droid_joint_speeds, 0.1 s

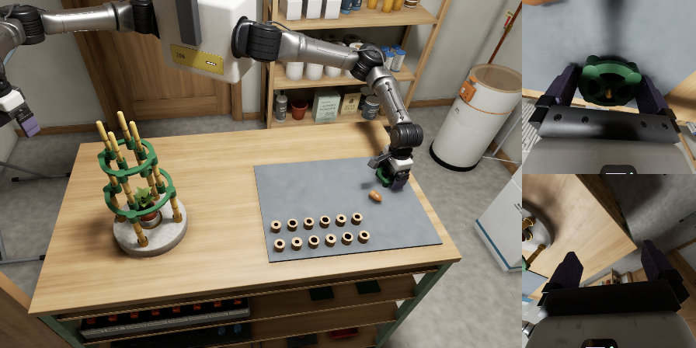R joints 100 36 -90 77 97 -97 42, 619 -234 281, 0 0 -100, 0 -100 0, 94. L joints 111 127 -118 92 77 -79 -83, 112 739 28, 0 0 -100, -79 -62 0, 94. Torso joints 357. Base. Camera 1030 642 882, -63 -26 -73, -40 92 2

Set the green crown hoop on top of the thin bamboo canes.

[0.00, 0.00, 0.00, 0.00, 0.00, 0.00, 0.00, 0.00, 0.00, 0.00, -0.01, 0.00, 0.00, 0.01, 0.00, 0.43, 0.000, 0.000, 0.000, 0.00]
